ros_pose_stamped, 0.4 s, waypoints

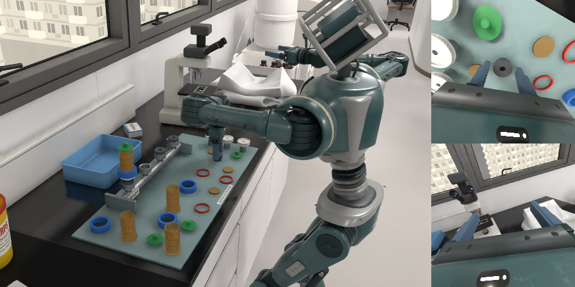R 492 -427 1195, 100 1 -1, 1 -100 1, 110. L 454 37 888, -1 -1 -100, -40 92 -1, 55. Base. Camera -373 1225 1662, 51 -73 -45, -81 -59 3
right_pose: {position: {x: 0.4922, y: -0.4274, z: 1.1950}, orientation: {x: 0.710, y: 0.005, z: 0.704, w: 0.000}}
right_gripper: {position: 0.1100}
left_pose: {position: {x: 0.4545, y: 0.0368, z: 0.8884}, orientation: {x: 0.202, y: -0.979, z: 0.006, w: 0.005}}
left_gripper: {position: 0.0554}
base: {forward: 0.0000, left: 0.0000, turn_left: 0.000}

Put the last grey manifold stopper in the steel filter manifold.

right_pose: {position: {x: 0.4923, y: -0.4274, z: 1.1950}, orientation: {x: 0.710, y: 0.005, z: 0.704, w: 0.000}}
left_pose: {position: {x: 0.4545, y: 0.0368, z: 0.8887}, orientation: {x: 0.202, y: -0.979, z: 0.006, w: 0.004}}
left_gripper: {position: 0.0331}
